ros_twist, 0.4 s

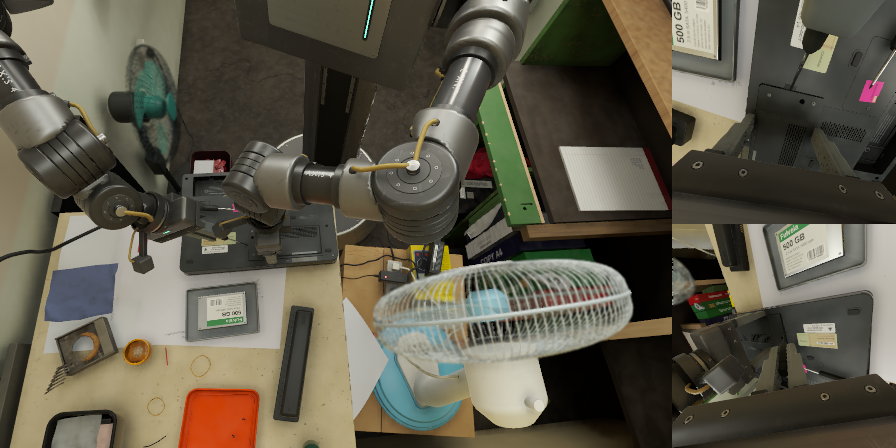R 503 -85 842, -24 51 -83, 35 -75 -56, 10. L 454 9 768, 0 0 -100, -91 -42 0, 79. Base. Camera 681 157 1529, -38 -3 -92, -32 94 10

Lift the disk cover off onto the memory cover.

right_twist: {linear: {x: 0.000, y: 0.000, z: 0.000}, angular: {x: 0.00, y: 0.00, z: 0.00}}
right_gripper: {position: 0.000}
left_twist: {linear: {x: 0.000, y: 0.000, z: 0.000}, angular: {x: 0.00, y: 0.00, z: 0.00}}
left_gripper: {position: 0.074}
cmd_vel: {linear: {x: 0.000, y: 0.000}, angular: {z: 0.000}}
